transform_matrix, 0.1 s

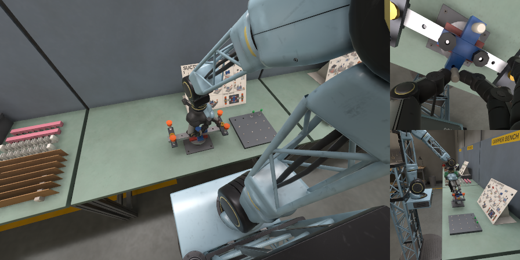R 404 35 168, 3 -7 -100, 39 -92 7, 9, tips 0 -17 175, 30 96 176, 0 15 177, -30 95 176. Base. Head -17 54. Camera 10 182 755, 56 -17 -81, -29 -96 0
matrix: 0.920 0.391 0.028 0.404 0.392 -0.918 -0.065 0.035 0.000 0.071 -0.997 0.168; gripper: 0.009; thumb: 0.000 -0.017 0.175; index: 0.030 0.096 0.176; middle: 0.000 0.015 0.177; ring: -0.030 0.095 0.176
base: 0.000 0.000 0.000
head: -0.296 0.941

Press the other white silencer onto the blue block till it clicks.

matrix: 0.920 0.391 0.029 0.405 0.392 -0.918 -0.065 0.035 0.001 0.071 -0.997 0.168; gripper: 0.000; thumb: 0.000 0.004 0.164; middle: 0.000 -0.018 0.158; ring: -0.030 0.095 0.177
